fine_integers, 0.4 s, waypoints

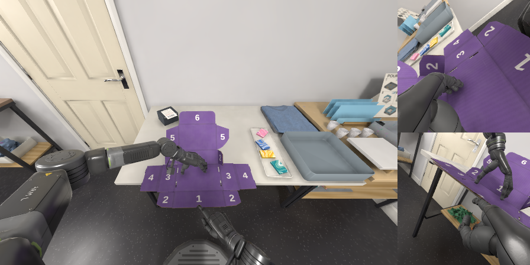R 234 -40 722, 20 34 -92, 84 43 34, 0, tips 32 78 95, 26 142 99, 5 40 64, -10 38 59, -22 37 54. L 452 26 796, 1 -2 -100, -11 99 -3, 96, tips 16 10 123, 21 -106 124, 4 -106 125, -13 -107 122, -28 -104 102. Base. Head 0 41. Camera 86 0 1408, 73 0 -68, 0 -100 0
23372,-3965,72216,15562,26519,6305,0,3240,7782,9467,2626,14172,9876,540,4044,6397,-985,3753,5888,-2188,3710,5429,45166,2625,79555,-1733,31266,-396,9600,1563,992,12274,2124,-10603,12408,425,-10620,12534,-1252,-10691,12166,-2822,-10450,10210,0,0,0,9,7208

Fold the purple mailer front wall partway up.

25528,-4720,76915,14368,27384,5765,0,3247,7794,9448,2849,14441,9565,539,4046,6388,-977,3694,5972,-2165,3714,5417,44802,2992,78653,-1716,31452,51,8644,1492,769,12257,2105,-10624,12401,502,-9772,12728,-1244,-10729,12191,-2860,-10488,10211,-46,-40,6,6,7207
